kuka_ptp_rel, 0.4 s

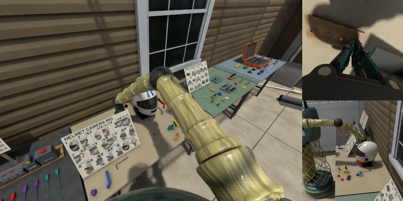R joints 97 -1 34 64 -50 -47 -69, 870 46 863, 0 0 -100, -91 -41 0, 6. Torso joints 825. Base. Head -15 40. Camera 133 -22 1683, 74 -20 -64, -26 -97 0

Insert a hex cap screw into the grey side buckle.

PTP_REL {A1 0.35, A2 0.05, A3 -0.02, A4 0.43, A5 0.04, A6 0.05, A7 0.16}
GRIP(0.0)
